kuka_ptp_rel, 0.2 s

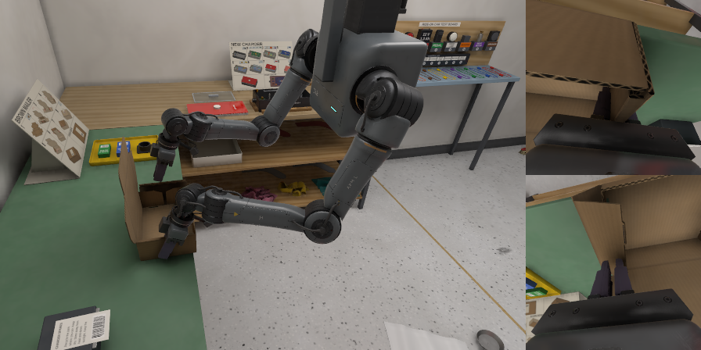R joints 24 -1 -19 90 6 -94 12, 605 -121 949, 34 0 -94, -1 100 0, 11. L joints 21 9 -28 81 -11 -73 38, 606 129 843, 45 3 -89, 0 100 4, 15. Torso joints 485. Base. Camera 547 899 1632, -24 -79 -56, -96 26 5

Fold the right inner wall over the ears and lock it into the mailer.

R: PTP_REL {A1 -0.15, A2 -0.07, A3 -0.24, A4 -0.30, A5 0.09, A6 0.48, A7 0.26}
R: GRIP(44.2)
L: PTP_REL {A1 -0.04, A2 0.01, A3 -0.02, A4 0.09, A5 0.02, A6 -0.05, A7 0.02}
L: GRIP(10.8)
